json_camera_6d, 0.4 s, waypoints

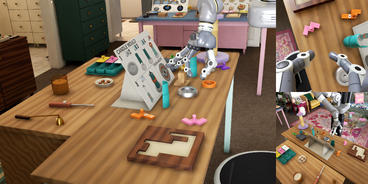R 242 -78 1330, -18 98 10, -75 -20 63, 35, tips 0 -30 175, 30 125 157, 0 28 178, -30 125 157. Base. Camera 613, -6 -92 -38
{"arm": {"position": [0.242, -0.078, 1.330], "rotation": [-0.632, -0.040, -0.774, -0.755, -0.198, 0.626], "gripper": 0.035, "thumb": [0.000, -0.030, 0.175], "index": [0.030, 0.125, 0.157], "middle": [0.000, 0.028, 0.178], "ring": [-0.030, 0.125, 0.157]}, "base": [0.000, 0.000, 0.000]}

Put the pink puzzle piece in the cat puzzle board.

{"arm": {"position": [0.229, -0.036, 1.270], "rotation": [-0.841, -0.202, -0.501, -0.408, -0.370, 0.834], "gripper": 0.036, "thumb": [0.000, -0.031, 0.176], "index": [0.030, 0.125, 0.157], "middle": [0.000, 0.028, 0.178], "ring": [-0.030, 0.125, 0.157]}, "base": [0.000, 0.000, 0.000]}
